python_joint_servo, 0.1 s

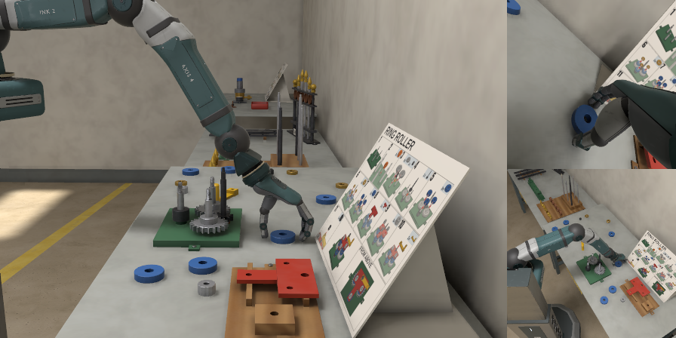R joints 67 74 75 -6 0, 329 -606 16, 0 0 -100, 38 -92 0, 68, tips 15 5 124, 24 88 126, 6 88 125. Torso joints 769. Base. Camera -705 -1114 437, 85 48 -23, 50 -87 1
arm.servo_j([1.176, 1.291, 1.315, -0.109, 0.004])
arm.gripper.move(0.068)
arm.move_thumb(0.015, 0.005, 0.124)
arm.move_index(0.024, 0.088, 0.126)
arm.move_middle(0.006, 0.088, 0.125)
torso.move(0.769)
base.move(0.000, 0.000, 0.000)

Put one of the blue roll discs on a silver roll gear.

arm.gripper.move(0.063)
arm.move_thumb(0.015, 0.010, 0.124)
arm.move_index(0.024, 0.084, 0.126)
arm.move_middle(0.006, 0.083, 0.125)
